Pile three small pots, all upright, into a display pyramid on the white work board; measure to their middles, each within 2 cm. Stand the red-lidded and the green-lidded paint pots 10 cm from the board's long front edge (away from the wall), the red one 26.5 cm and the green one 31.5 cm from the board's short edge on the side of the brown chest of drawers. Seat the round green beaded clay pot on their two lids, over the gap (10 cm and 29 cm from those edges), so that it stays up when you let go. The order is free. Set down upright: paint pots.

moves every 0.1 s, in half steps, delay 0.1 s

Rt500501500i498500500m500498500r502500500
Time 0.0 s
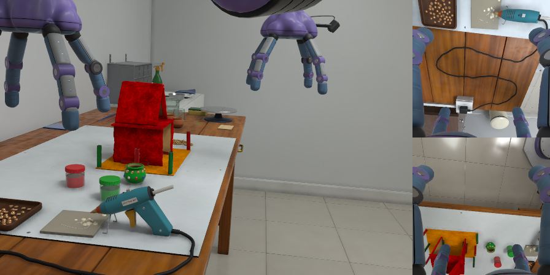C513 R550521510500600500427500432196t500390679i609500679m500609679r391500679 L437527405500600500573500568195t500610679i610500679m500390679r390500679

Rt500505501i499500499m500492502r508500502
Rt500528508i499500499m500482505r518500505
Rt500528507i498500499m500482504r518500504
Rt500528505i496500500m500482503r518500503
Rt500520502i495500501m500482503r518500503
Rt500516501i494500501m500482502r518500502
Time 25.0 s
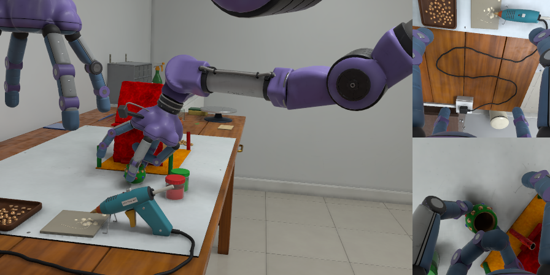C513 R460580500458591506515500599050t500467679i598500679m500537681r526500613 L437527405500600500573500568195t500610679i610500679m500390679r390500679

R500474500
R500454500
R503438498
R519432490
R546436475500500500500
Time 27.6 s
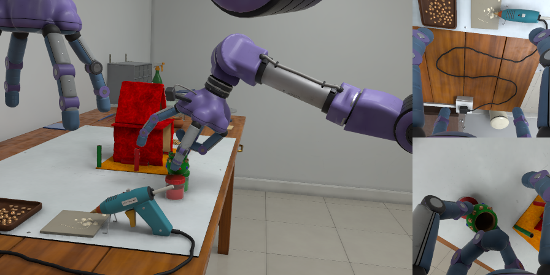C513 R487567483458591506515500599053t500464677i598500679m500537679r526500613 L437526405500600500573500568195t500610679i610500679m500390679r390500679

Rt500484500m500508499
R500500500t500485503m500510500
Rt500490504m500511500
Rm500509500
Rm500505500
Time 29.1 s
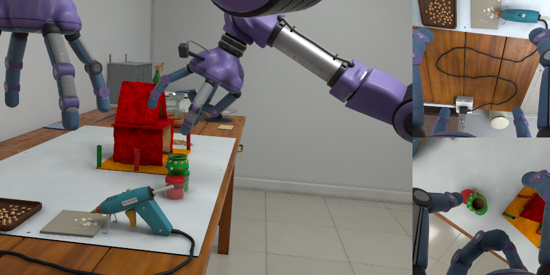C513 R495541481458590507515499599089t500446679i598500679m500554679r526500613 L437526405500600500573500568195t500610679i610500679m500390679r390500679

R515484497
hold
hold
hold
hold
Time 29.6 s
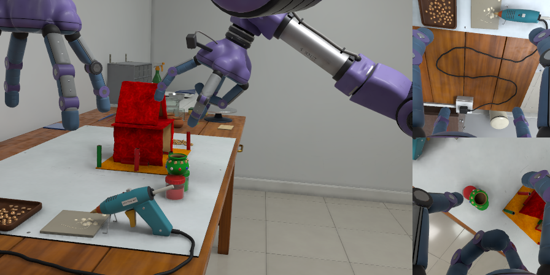C513 R497539481458591506515500599089t500446679i598500679m500554679r526500613 L437527405500600500573500568195t500610679i610500679m500390679r390500679

hold
hold
hold
hold
hold
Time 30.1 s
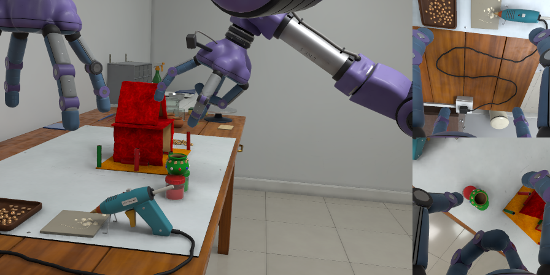C513 R497539481458591506515500599089t500446679i598500679m500554679r526500613 L437527405500600500573500568195t500610679i610500679m500390679r390500679

hold
hold
hold
hold
hold
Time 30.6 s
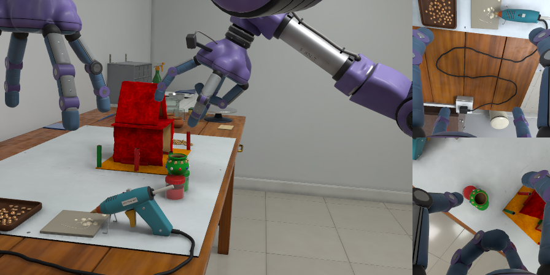C513 R497539481458591506515500599089t500446679i598500679m500554679r526500613 L437527405500600500573500568195t500610679i610500679m500390679r390500679

done
